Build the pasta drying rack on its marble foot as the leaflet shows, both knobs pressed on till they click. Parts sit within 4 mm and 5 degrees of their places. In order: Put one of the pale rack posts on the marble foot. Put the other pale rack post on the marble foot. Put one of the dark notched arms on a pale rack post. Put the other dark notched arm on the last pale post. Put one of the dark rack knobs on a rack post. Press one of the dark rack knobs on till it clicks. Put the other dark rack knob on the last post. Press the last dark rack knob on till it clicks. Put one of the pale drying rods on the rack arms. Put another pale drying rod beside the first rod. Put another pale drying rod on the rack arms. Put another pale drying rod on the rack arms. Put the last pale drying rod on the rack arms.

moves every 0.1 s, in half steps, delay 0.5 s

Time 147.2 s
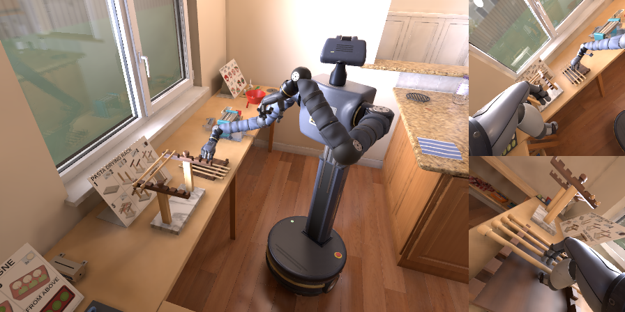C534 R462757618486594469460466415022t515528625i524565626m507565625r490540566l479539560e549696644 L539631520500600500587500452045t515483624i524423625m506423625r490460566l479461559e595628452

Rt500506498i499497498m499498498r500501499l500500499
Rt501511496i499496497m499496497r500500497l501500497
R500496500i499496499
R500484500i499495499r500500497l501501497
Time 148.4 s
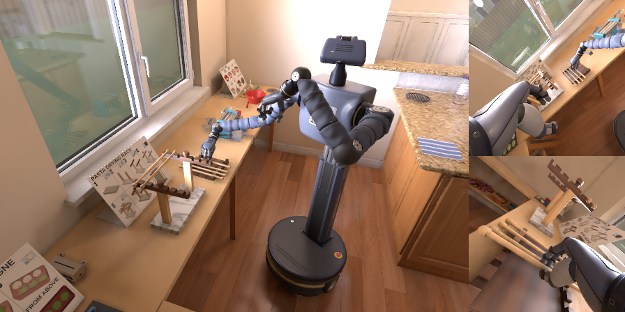C534 R462751618486594470460466415008t515535624i524557626m506558625r490540561l479539555e551696646 L539631520500600500587500452045t515483624i524423625m506423625r490460566l479461559e595628452

hold
R499496498
R497476490501504502500r500501499l500501499
R491450480499510503500
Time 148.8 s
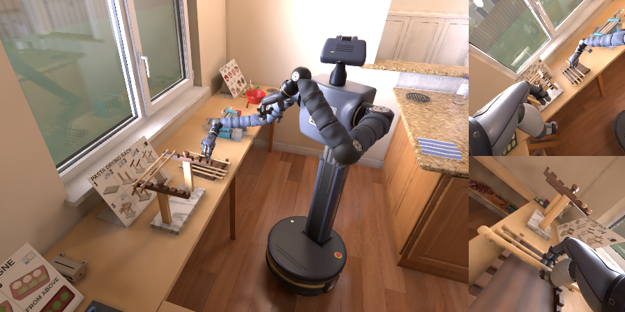C534 R462745618486594470460466415008t515535625i524557626m506558625r491541558l479540552e552695649 L539631520500600500587500452045t515483624i524423625m506423625r490460566l479461559e595628452

R487424468499514503500
R485406461499518503500
R484398457501520502500
R481398454499520503500
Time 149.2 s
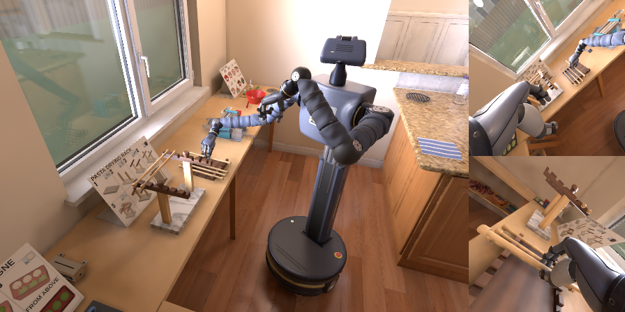C534 R462745618486594469460466415008t515535624i524557626m506558626r490541557l478541552e552695649 L539631520500600500587500452045t515483624i524423625m506423625r490460566l479461559e595628452

R480400452499520503500
R479404448499522503500
R477406442499526504500
R476408439499528504500
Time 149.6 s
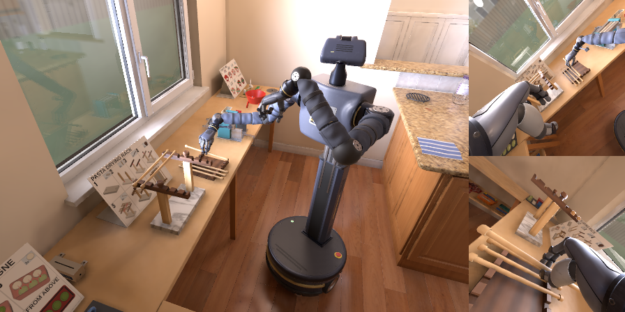C534 R460733613482594471454465418008t515535624i524557626m506558626r490542556l478542551e555694651 L539631520500600500587500452045t515483624i524423625m506423625r490460566l479461559e595628452

R474414433499528504500
R472420429497530503500
R469428424497534503500
R465434419499538504500
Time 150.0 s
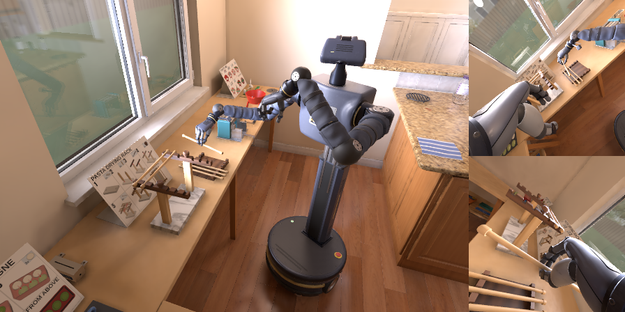C534 R456712603476594474443465426008t515535624i524557626m506558626r490542556l478542551e553690654 L539631520500600500587500452045t515483624i524423625m506423625r490460566l479461559e595628452

R464446415500538506500
R466456414498538507500e433510398
R466470414498540507500
R464480415500540506500
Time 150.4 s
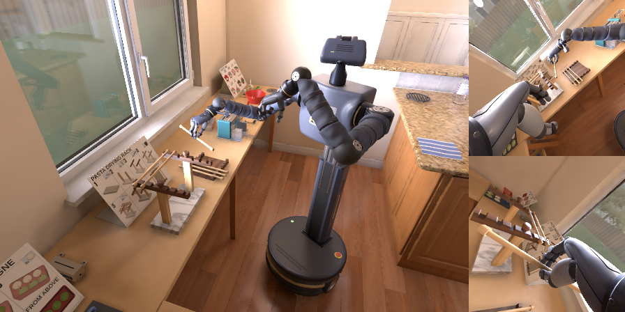C534 R449691588468592480429462441008t515535624i524557626m506558626r490542556l478542551e542688650 L539631520500600500587500452045t515483624i524423625m506423625r490460566l479461559e595628452

R464488415500538506500
R464496415500538506500
R464500415500538506500
R463502413500538506500
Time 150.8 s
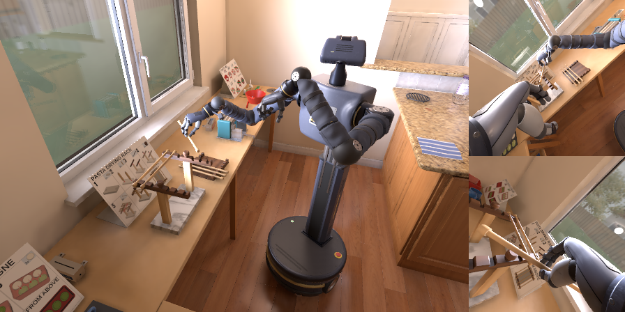C534 R441679570460591490417459463008t515535624i524557626m506558626r490542556l478542551e527689633 L539631520500600500587500452045t515483624i524423625m506423625r490460566l479461559e595628452

R463506413500538506500
R463510413500538506500
R465524419500536506500
R471540430500532506500
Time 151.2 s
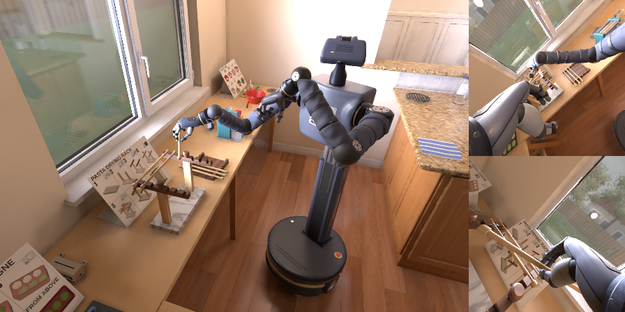C534 R433676553455589502411456488008t515535624i524557626m506558626r490542556l478542551e518689607 L539631520500600500587500452045t515483624i524423625m506423625r490460566l479461559e595628452

R482560459
R494570487500506500500
R497562505
R499540504
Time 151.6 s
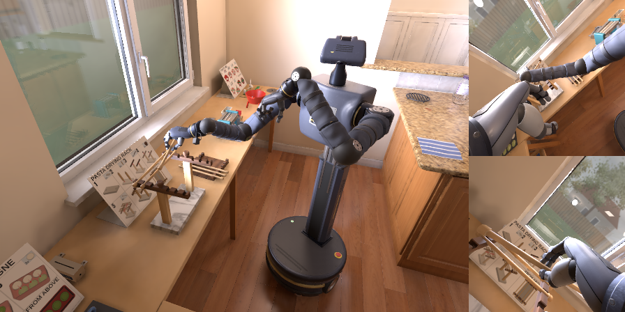C534 R425677534454588514413452513008t515535624i524557626m506558626r490542556l478542551e515682581 L539631520500600500587500452045t515483624i524423625m506423625r490460566l479461559e595628452

R499520503
hold
hold
R501500502
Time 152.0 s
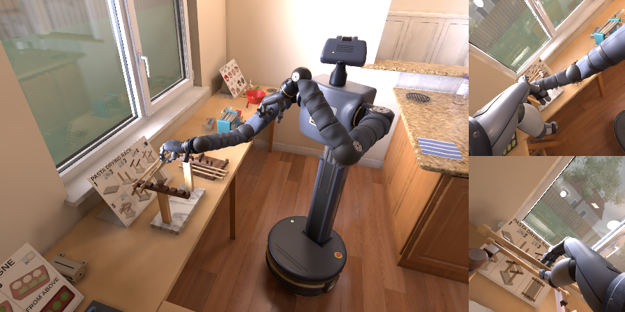C534 R421688524454586522417450526008t515535624i524557626m506558626r490542556l478542551e516676568 L539631519500600500587500452045t515483624i524423625m506423625r490460566l479461559e595628452

hold
R501500502
hold
hold
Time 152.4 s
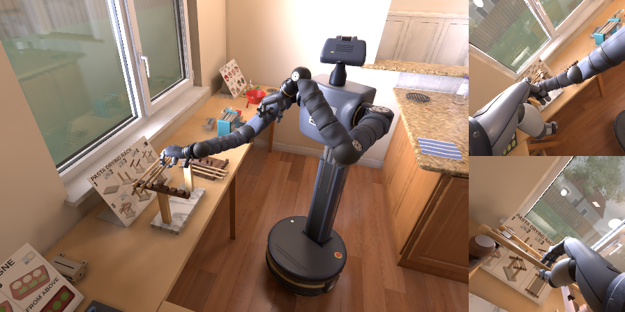C534 R421694525455587521417450526008t515535624i524557626m506558626r490542556l478542551e517678568 L539631520500600500587500452045t515483624i524423625m506423625r490460566l479461559e595628452

hold
R502502499503502501500
R503504501504504501500
R502508499504502499500
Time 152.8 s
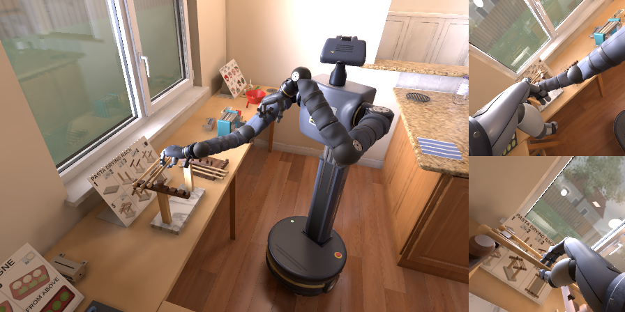C534 R421694525455587521417450526008t515535624i524557626m506558626r490542556l478542551e517678568 L539631520500600500587500452045t515483624i524423625m506423625r490460566l479461559e595628452

R500514500
R500516500
R501516502
R501512504498500501500
R504510507496500501500
